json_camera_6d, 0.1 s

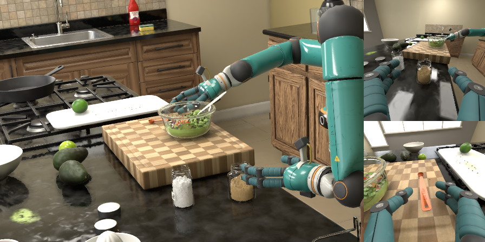R -10 -41 1862, -85 50 -15, -30 -25 92, 45, tips 0 -32 146, 12 30 147, -12 31 146. L 186 99 1293, -56 -11 82, 82 -21 53, 99, tips 0 59 146, 12 -58 147, -12 -57 147. Camera 599, -8 -95 -30
{"right": {"position": [-0.010, -0.041, 1.862], "rotation": [-0.425, -0.829, -0.364, -0.304, -0.247, 0.920], "gripper": 0.045, "thumb": [0.000, -0.032, 0.146], "index": [0.012, 0.030, 0.147], "middle": [-0.012, 0.031, 0.146]}, "left": {"position": [0.186, 0.099, 1.293], "rotation": [-0.118, -0.971, -0.209, 0.823, -0.214, 0.527], "gripper": 0.099, "thumb": [0.000, 0.059, 0.146], "index": [0.012, -0.058, 0.147], "middle": [-0.012, -0.057, 0.147]}}

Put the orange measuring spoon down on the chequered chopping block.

{"right": {"position": [-0.010, -0.042, 1.862], "rotation": [-0.424, -0.829, -0.364, -0.304, -0.247, 0.920], "gripper": 0.046, "thumb": [0.000, -0.032, 0.146], "index": [0.012, 0.031, 0.147], "middle": [-0.012, 0.031, 0.146]}, "left": {"position": [0.186, 0.099, 1.293], "rotation": [-0.118, -0.971, -0.210, 0.823, -0.214, 0.527], "gripper": 0.100, "thumb": [0.000, 0.059, 0.145], "index": [0.012, -0.058, 0.147], "middle": [-0.012, -0.058, 0.147]}}
